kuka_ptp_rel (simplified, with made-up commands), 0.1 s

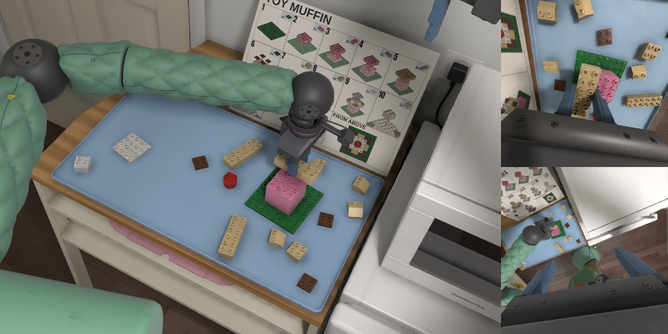R joints 3 137 29 95 143 -109 54, 519 -429 581, 0 0 -100, -48 -88 0, 110. L joints 104 7 -93 94 103 -88 -29, 666 -235 100, 0 0 -100, -90 44 0, 31. Torso joints 450. Camera -104 -216 1079, 60 6 -79, 17 -98 5

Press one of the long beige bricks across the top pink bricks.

L: PTP_REL {A1 -0.02, A2 -0.10, A3 -0.15, A4 -0.01, A5 -0.07, A6 -0.09, A7 0.21}
L: GRIP(18.7)
